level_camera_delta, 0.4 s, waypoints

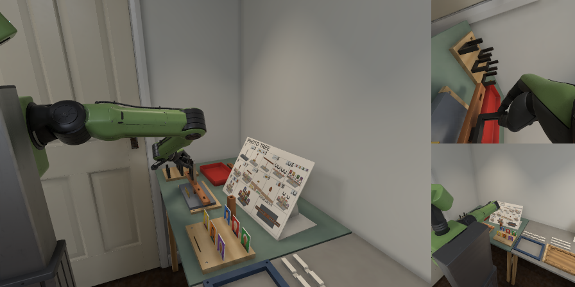R -147 428 1081, 63 73 25, -14 -21 97, 0, tips 11 39 124, 18 55 125, 7 43 66, -10 37 58. Base. Camera 558, -1 28 96, 100 3 0

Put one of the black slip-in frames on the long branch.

R500502500500500501501t507519493i502481491m500500500r500500500
